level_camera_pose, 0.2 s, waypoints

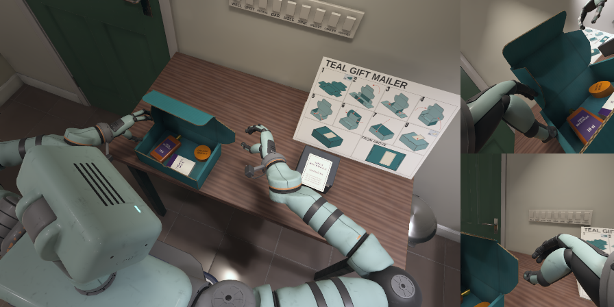R 62 686 440, -60 61 51, 35 -37 86, 26, tips 13 20 104, 17 59 105, 3 59 105. L -259 777 527, 51 81 30, -54 57 -63, 70, tips 15 -3 104, 18 -84 105, 4 -87 105. Base. Camera 1686, 2 87 49, 100 -2 0
R516671360440561551535463586026t500500500i500500500m500500500 L435694382551581530446557437070t500500500i500500500m500500500 B500500500

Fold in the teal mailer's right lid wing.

R516672360439561551500436577026 L436696382552580530447558438076t502506500i500502500
